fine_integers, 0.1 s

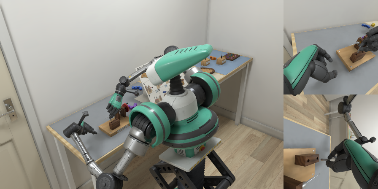R 480 119 922, 37 45 -81, -76 65 1, 0, tips 15 39 124, 16 58 125, 7 45 65, -10 42 57, -22 42 52. L 471 259 895, -12 -65 -75, -98 18 0, 16, tips 15 -25 124, 15 -69 126, 6 -43 74, -10 -40 66, -21 -39 59. Base. Camera -590 819 1773, 65 -58 -50, -69 -72 -6
48050,11888,92164,-10710,23271,3569,0,1547,3905,12439,1586,5755,12534,663,4483,6484,-1049,4186,5746,-2188,4150,5187,47067,25878,89510,16132,-19262,6109,1608,1539,-2522,12423,1533,-6921,12570,600,-4338,7430,-973,-4025,6597,-2147,-3890,5943,0,0,0

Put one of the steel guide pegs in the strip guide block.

47908,11743,91126,-10657,23351,3804,0,1534,4594,12227,1689,5056,12315,659,4485,6478,-1067,4204,5735,-2123,4066,5239,47093,25854,89481,16129,-19259,6102,1630,1600,-2511,12418,1512,-6878,12565,591,-4354,7457,-982,-4080,6516,-2082,-3945,5867,0,-3,0
